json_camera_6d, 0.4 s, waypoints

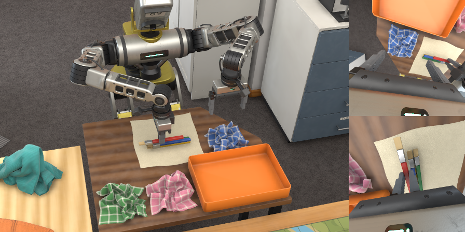R -48 83 1841, -2 74 67, -24 -65 72, 13. L 189 -29 1778, -2 74 67, -96 17 -22, 110. Base. Camera 2164, 2 -74 -67
{"right": {"position": [-0.048, 0.083, 1.841], "rotation": [-0.971, 0.143, -0.194, -0.239, -0.652, 0.719], "gripper": 0.013}, "left": {"position": [0.189, -0.029, 1.778], "rotation": [0.277, 0.651, -0.707, -0.961, 0.170, -0.220], "gripper": 0.110}, "base": [0.000, 0.000, 0.000]}

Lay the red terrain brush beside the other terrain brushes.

{"right": {"position": [-0.025, 0.068, 1.881], "rotation": [-0.972, 0.145, -0.184, -0.234, -0.658, 0.716], "gripper": 0.010}, "left": {"position": [0.189, -0.029, 1.778], "rotation": [0.277, 0.650, -0.708, -0.961, 0.170, -0.220], "gripper": 0.110}, "base": [0.000, 0.000, 0.000]}
